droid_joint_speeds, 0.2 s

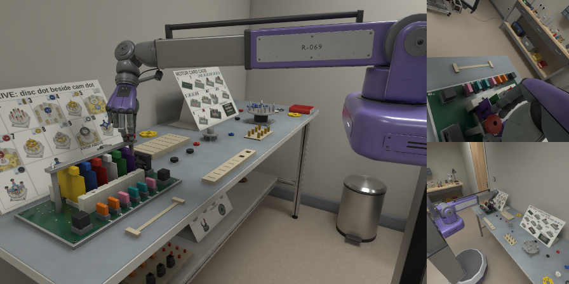R joints -3 86 226 31 -94 -106, 713 116 144, 4 -8 -100, -32 94 -9, 34, tips 15 23 122, 24 72 123, 6 72 123, -8 31 78, -18 32 70. Torso joints 704. Base. Camera 236 813 394, 30 -90 -32, -95 -32 2

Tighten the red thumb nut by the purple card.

[-0.18, 0.01, 0.150, -0.53, -0.91, -1.79, 0.64, 0.000, 0.000, 0.000, 0.000, 0.000, 0.000, 0.000, 0.000, 0.000, 0.000, 0.000, 0.000, 0.000, 0.000, 0.000, 0.000, 0.000, 0.000, 0.00]
